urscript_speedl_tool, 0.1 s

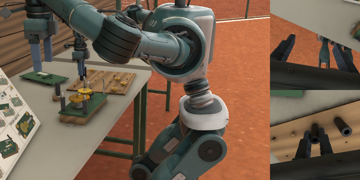R -269 507 1588, 1 100 1, 22 -1 97, 17. L -247 242 848, 0 100 0, 6 0 100, 80. Base. Camera 559, 1 35 94, 100 -2 0

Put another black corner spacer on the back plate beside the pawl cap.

speedl(in_tool([0.000, 0.000, -0.040, 0.00, 0.00, 0.00]), a=5) # right
rq_move(255) # right
speedl(in_tool([0.000, 0.000, 0.000, 0.00, 0.00, 0.00]), a=5) # left
rq_move(70) # left
set_base([0.000, 0.000, 0.00])
